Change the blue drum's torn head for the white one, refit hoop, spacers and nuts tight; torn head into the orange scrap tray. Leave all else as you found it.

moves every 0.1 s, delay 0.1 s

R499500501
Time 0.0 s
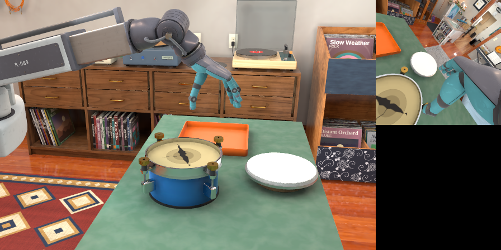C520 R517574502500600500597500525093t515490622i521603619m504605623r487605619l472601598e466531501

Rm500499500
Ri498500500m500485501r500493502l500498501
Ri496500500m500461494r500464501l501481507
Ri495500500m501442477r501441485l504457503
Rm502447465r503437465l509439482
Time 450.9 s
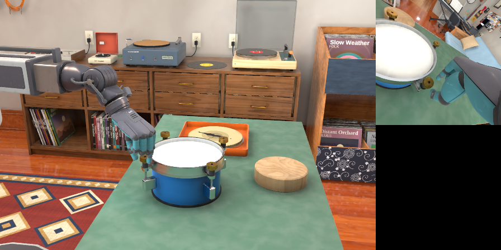C520 R471608490500600500587500451012t515525622i515569623m506536586r491531578l482532570e420560511

R514501520i500501500
R517502516t505502500i500501500
R502502517t507506500
R483502516t506510499
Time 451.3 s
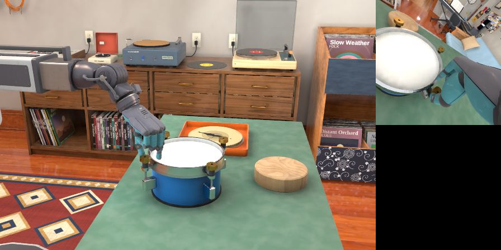C520 R476608498500600500587500451017t513521622i515569623m506536586r491531578l482532570e426560515

R480501502t502503500
R490501485t499499500i500502500
R500502483t498496500i500503500
R504501491t499496500i500502500
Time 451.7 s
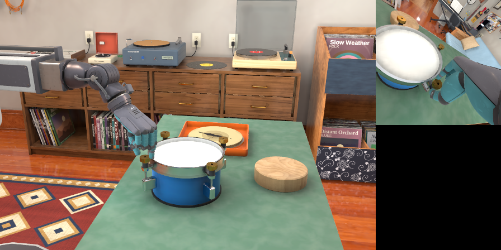C520 R470608497500600500587500451014t516525622i515572623m506536586r491531578l482532570e420560517

R504497498i500501500
R502492500t500499500
R501491500
R501492500
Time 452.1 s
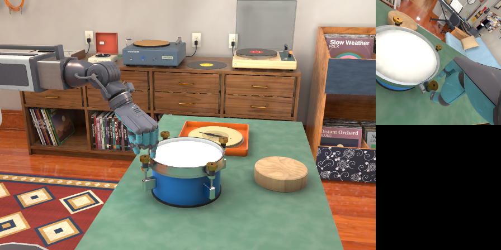C520 R471606495500600500587500451017t515522622i515573623m506536586r491531578l482532570e422559515

R500495500
R500499500
hold
hold
Rt500499500i500502500m500501501
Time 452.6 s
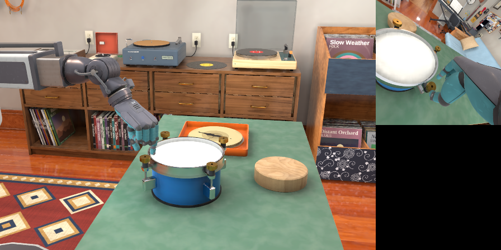C520 R471604495500600500587500451017t515522622i515573623m506536586r491531578l482532570e422557515

Rt500492501i501510500m499506511
Rt500481502i504520499m499522528
Rt500473501i507526497m499552535
Rt500475499i506522496m501561525
Ri505513497m501548510
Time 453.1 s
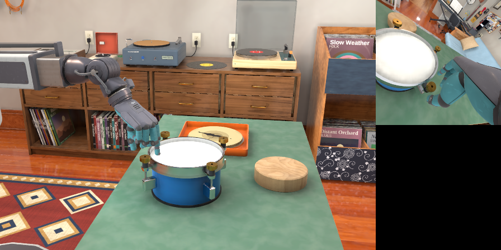C520 R471604495500600500587500451052t515506624i519591622m505556613r491531578l482532570e422557515

Rm501525500
hold
hold
R501500500500495500500t500503500i500497501m500496500
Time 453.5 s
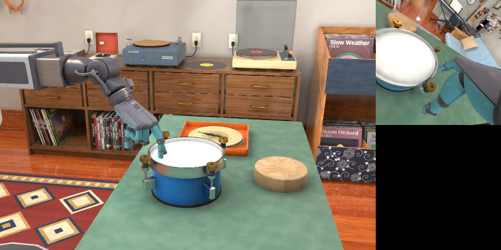C520 R471604495500600500587500451093t515490622i524603619m506604623r491531578l482532570e422557515

R501498500500489500500t500507500i500494502m500492500
R500496500500482500500t500510500i500491503m500489500
R500495500500477500500t500511500i500489503m500488500
R500495500501475500500t500510500i500489502m500488500
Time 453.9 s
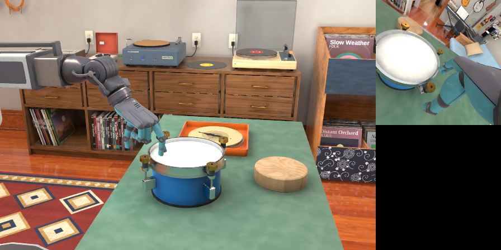C520 R471602495500600500593500464086t515496622i524598621m506597623r491531578l482532570e421556511

R501495500501476499500t500511500i500489501m500488500
R501496500500480499500t500510500i500489501m500488500
R500498500500486500500t500508500i500489500m500489500
R500500500501493500500t500506500i500496500m500495500
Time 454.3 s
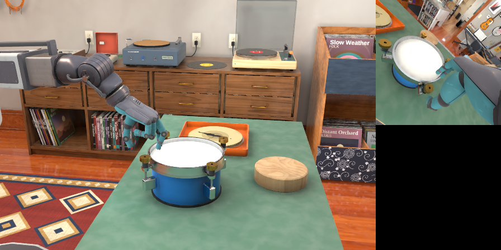C520 R471600495500600500600500498060t515509622i524584623m506583623r491531578l482532570e421554503

Rt500506500i500499500m500496500
R500502500500500500500t500507500i500498500
Rt500498500
R501501500t500502499i500494500m500496499r500499497l501500499
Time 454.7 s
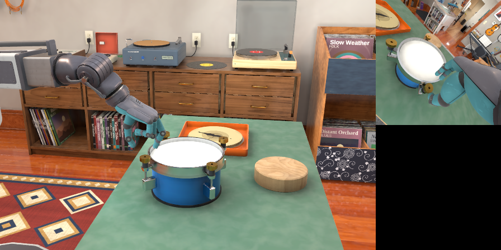C520 R471600495500600500600499504046t515517622i524579623m506576623r491531578l482532570e421554502

Rt500499500i500501500m501500500r501500500l500500501
R500502500t500504500i500499500
R500507500t500508498i500495499m500497499r500500499l501500500
R501512500t500501500i500498500m500501500r499500500l501500501
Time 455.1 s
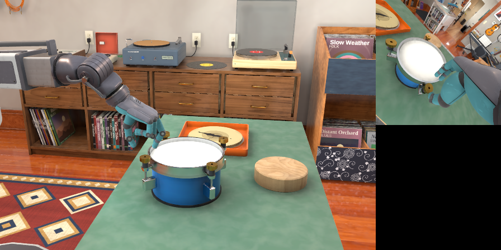C520 R471600495500600500600500504043t515517622i524577623m506574623r492531578l482532570e421554502

R501517500t500501500
R501520500
R501518499i500501500
R501513500r500500499
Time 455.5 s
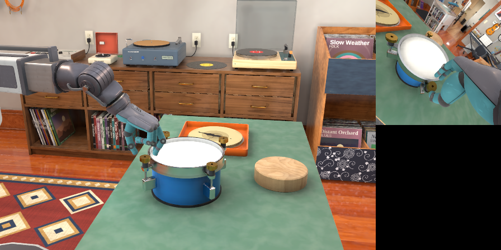C520 R471606495500600500600500504040t515520622i524574623m506575623r491531578l482532571e421559502

R501508500
hold
R500501500
Rt500502500i500498500m500499500
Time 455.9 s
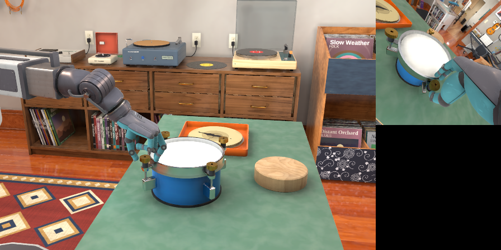C520 R472609495500600500600500504040t515520622i524575623m506575623r491532578l482532571e421561501

Rt500505500i500494500m500495500
hold
Rt500505500i500494500m500496500
Rt500504500i500494500m500495500
Rt500504500i500494500
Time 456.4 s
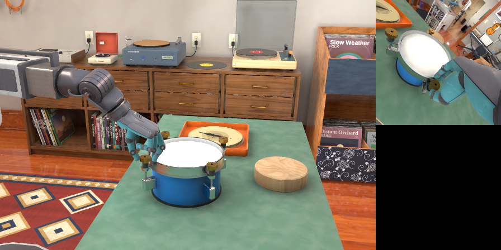C520 R472609495500600500600500504030t515525622i524569623m506571623r491532578l482532571e421561501

Rt500499500i500494499m500496500
Ri500494499m500495500
Ri500499500
Ri500501500m500495500
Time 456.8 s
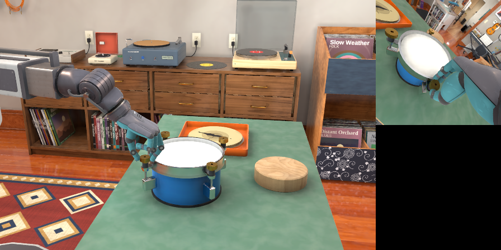C520 R472609495500600500600500504025t515525622i524563623m506566623r491532578l482532571e421561501

Rm500495500
Rm500495500
Rt500506499i499496499m500498499
Rt501515496i499491498m499494497r500499496l501500497
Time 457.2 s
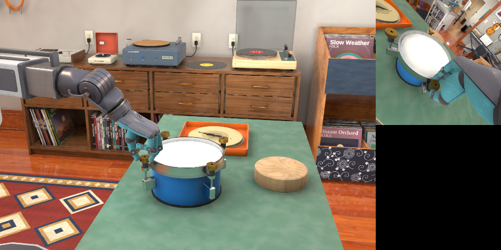C520 R472609495501600500600499504023t515524622i524564623m506561623r491532578l482532571e421561501

Rt501518495i499490498m499493496l502499496
Rt502520493i499489497m499491495r500499496
Rt502523492i498487497m500490496r500499496l502499496
Rt503524490i497486496m500490495r500499496l501499496
Rt503524491m500490496r500499496
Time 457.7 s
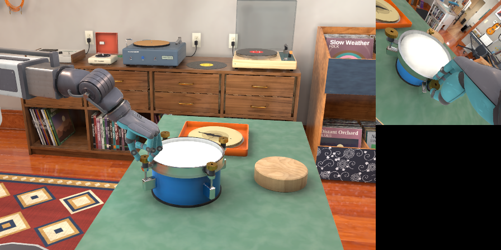C520 R472609495500600500600500504018t515527622i524562623m506559622r491530575l483531566e421561501

R500501500500502501500r500499496l501500496
R500502500500517501500r500499496l501500496
R500502500500533501500
R500502500499541500500t504525490i498486496m499489495r500499496l501500497
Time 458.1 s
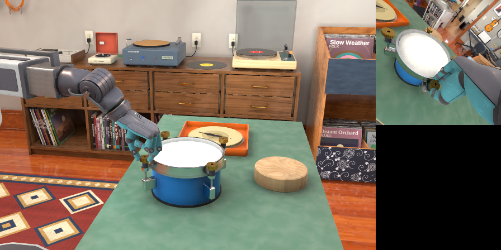C520 R471609495500600500600500494018t514528622i523562623m506560622r491529570l483530561e421561504

R500501500499542500500t505528488i498484495m499487493r500500496
R500501499499537500500t507532485i497482494m499485492r500500496
R500501499499532501500t508533485m500484492r500500496l500501499
R500501499500528501500t510533484
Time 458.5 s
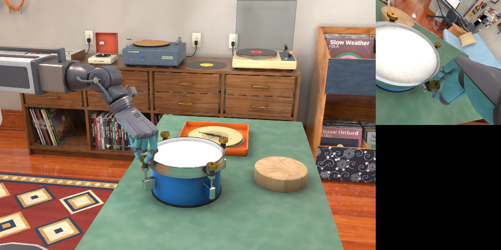C520 R471609495500600501580500441017t511528621i524561622m505560622r492529567l484530558e423561516

R500501500500524500500i497482494r500500497
R500501500500517500500
R500501501500511500500
R500501500500509500500t513533484r500500498
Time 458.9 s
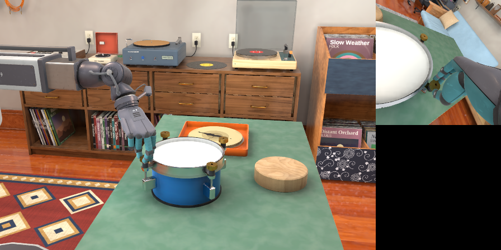C520 R471609495501600501556500417017t509529621i523561622m507560622r492528565l483531556e428561522

R500501500500509500500
R500501500500497500500
Rt515533484m498483491
hold
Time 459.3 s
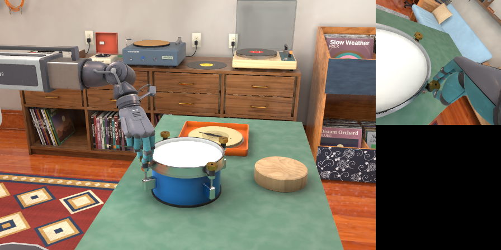C520 R471609495501600501551500414017t509529621i523561622m507561622r492528564l483531556e429561523

R501501500
hold
R501501500500503500500t514533484i497481494m501485493
R501501500500509500500
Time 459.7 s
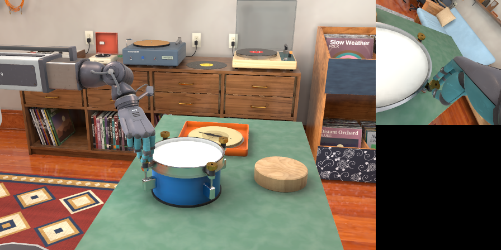C520 R471609495501600501553500415016t511529621i524561623m504559622r492528564l483531556e428561523

R501501501500513500500
R501501501500515500500t515534483m499486493
R501501501500512500500
hold
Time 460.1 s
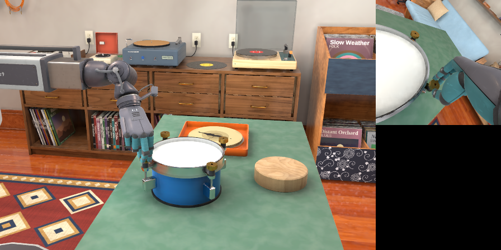C520 R471609495501600500539500408016t511529621i525560622m506559622r492528564l483531556e431561525

Rt516534483i495480493m500488494
hold
hold
Rt509518494i499489497m500494498r500500499
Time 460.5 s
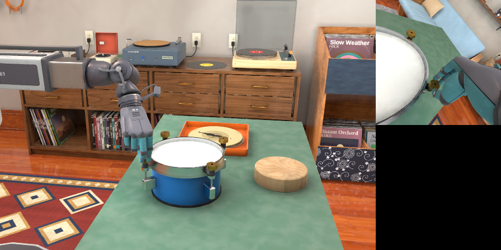C520 R471609495501600500535500406016t511529621i522562623m505557621r492528564l483531556e432561525

Rt499500500i502498500m499500500r500499500l499500500
Ri502499500m500501500r499500500l500500499
Rt500499500i501500500r500500499l501500500
Rm501501499r500501500l501500500
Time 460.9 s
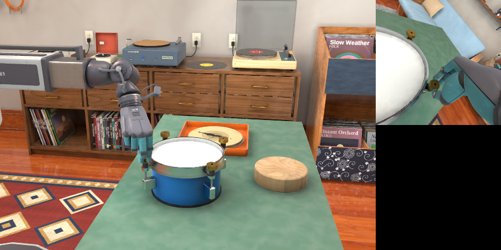C520 R471609495501600500535500406019t510527622i524563623m504558622r492528565l482531556e432561525

Rt501499499i500501500
Rt502496499i500505500m500505500r500500501l500500501
Rt504494500i499510500m500511501r500500503l500500506
Rt505492501i499511500m501517501r500499506l500500510
Rt503495501i499508499m501513501r499502509l500500507
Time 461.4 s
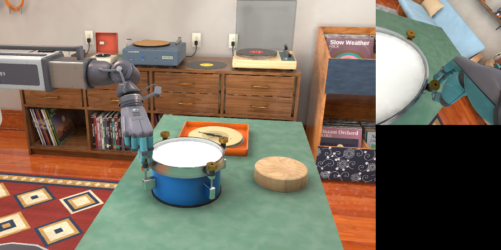C520 R471609495501600500535500406027t512523621i524567624m505564622r492528566l483531557e433561525

Rt502498500m501506500l500501509
Rt500501500i500501499m501500500r500501504
Rr500501503l500501505
Rr500501502
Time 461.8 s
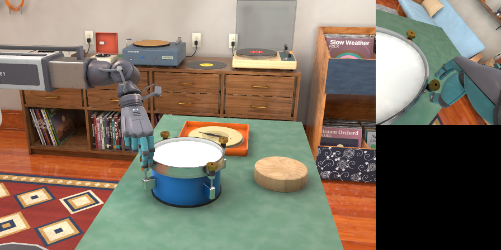C520 R471609495501600500535500406041t515519622i523575623m506576622r491530575l482531567e433561525

Rl500501502
R500501500l500501502
R500500500
hold
R501500500
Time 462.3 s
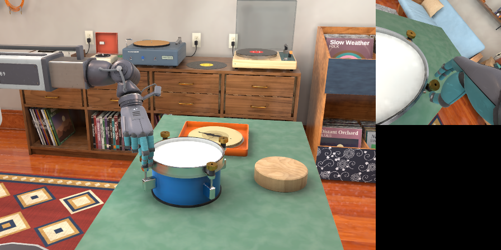C520 R471609495501600500535500406040t515520622i523575623m506575622r491531578l482532570e433561525

R501499500
R500495500
R500488500
R504478502500496501500
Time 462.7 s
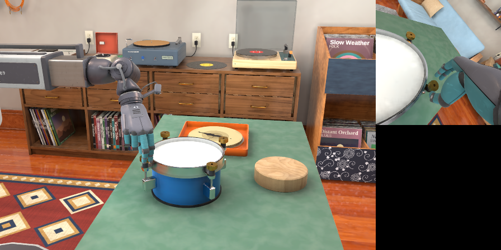C520 R471607495501600500535500406040t515520622i523575623m506575622r491531578l482532570e433560525

R511468506500487500500
R522466513501477500500
R533471520501471500500
R540478524500468500500
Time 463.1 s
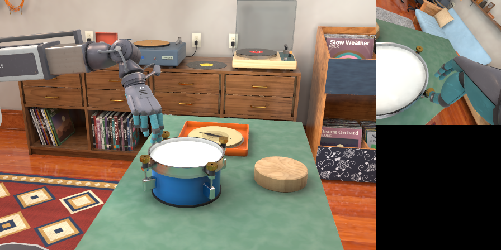C520 R477593499500600501556501417040t515520622i523575623m507575622r491531578l482532570e434550525

R543485525500466499500
R543491525501466499500
R542495525501467499500
R542498525501467499500
